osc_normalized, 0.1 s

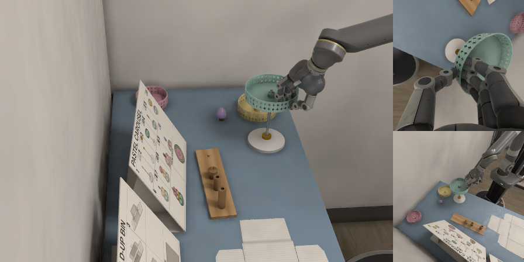R 549 -33 224, 35 -21 -91, 78 -47 41, 0, tips 0 -13 175, 30 15 178, 0 8 177, -30 14 179. Base. Camera 351 1480 1245, 26 -75 -61, -94 -34 1

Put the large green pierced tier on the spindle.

[-0.001, -0.001, -0.088, 0.000, 0.000, 0.000, 1.00, 0.000, 0.000, 0.000, 0.000, 0.000, 0.000, 0.000, 0.000, 0.000, 0.000, 0.000, 0.000, 0.000, 0.000, 0.000]
